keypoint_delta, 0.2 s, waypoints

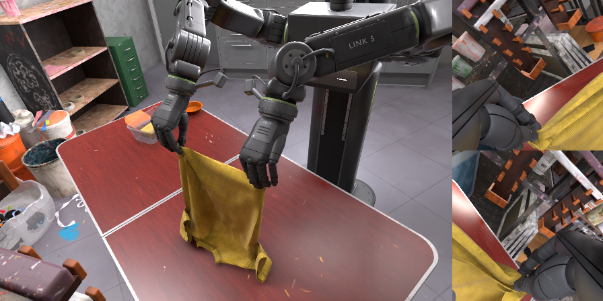R -140 359 499, 0 100 0, -59 0 -81, 0, tips 14 36 105, 19 45 106, 3 41 107, -11 38 102, -23 40 92. L 19 360 383, 0 100 -1, 59 1 81, 0, tips 11 -37 104, 18 -42 105, 2 -43 107, -10 -38 102, -23 -40 92. Base. Camera 619, -6 60 80, 99 10 0

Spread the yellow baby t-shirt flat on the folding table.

R515528521500500501500500501t504537475i497478489m502486492r500501500l500500500 L516529521500499501500500501t508463476i497523487m503514492r500499500l500500500
